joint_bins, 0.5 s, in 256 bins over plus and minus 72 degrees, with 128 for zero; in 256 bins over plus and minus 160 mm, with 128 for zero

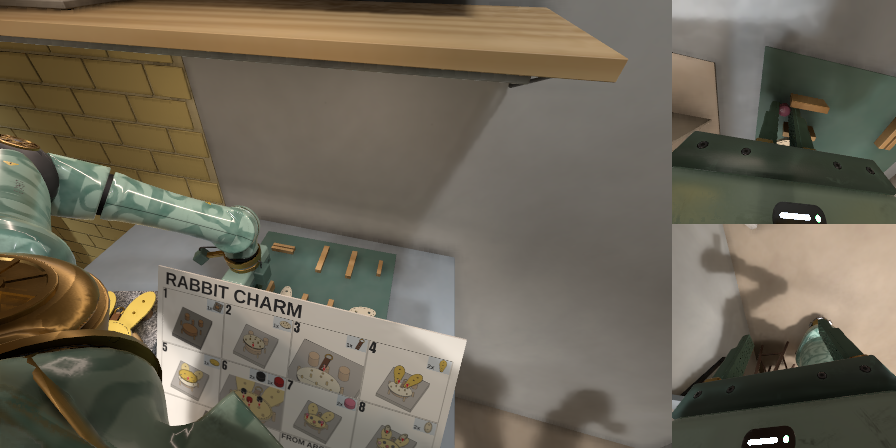R joints -5 24 21 126 157 141 4, 334 -398 83, 21 1 -98, -83 -52 -18, 91. L joints 68 83 -102 107 90 -64 -19, 317 458 20, -1 0 -100, 91 41 -1, 15. Torso joints 379. Base. Head 40 41. Camera 116 54 604, 57 48 -66, 64 -77 0

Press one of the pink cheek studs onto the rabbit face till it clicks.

128 128 128 128 128 128 128 210 135 142 136 139 141 112 123 0 128 128 128 128 128 128
